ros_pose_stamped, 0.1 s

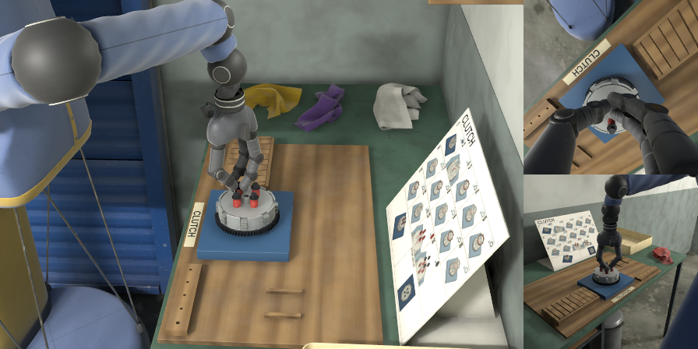R 630 -91 928, 1 0 -100, 55 83 1, 0, tips 0 -9 176, 15 3 175, -15 10 178. Base. Camera 1049 -1318 1805, -23 80 -56, 96 26 -3
pose: {position: {x: 0.6303, y: -0.0906, z: 0.9276}, orientation: {x: 0.288, y: 0.958, z: 0.003, w: 0.006}}
gripper: {position: 0.0000}
thumb: {thumb_x: 0.0000, thumb_y: -0.0092, thumb_z: 0.1756}
index: {index_x: 0.0152, index_y: 0.0034, index_z: 0.1752}
middle: {middle_x: -0.0152, middle_y: 0.0101, middle_z: 0.1780}
base: {forward: 0.0000, left: 0.0000, turn_left: 0.000}

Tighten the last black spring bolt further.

pose: {position: {x: 0.6293, y: -0.0877, z: 0.9274}, orientation: {x: 0.480, y: 0.877, z: 0.002, w: 0.001}}
thumb: {thumb_x: 0.0000, thumb_y: -0.0002, thumb_z: 0.1726}
index: {index_x: 0.0152, index_y: 0.0025, index_z: 0.1752}
middle: {middle_x: -0.0152, middle_y: 0.0031, middle_z: 0.1750}
base: {forward: 0.0001, left: 0.0000, turn_left: 0.001}
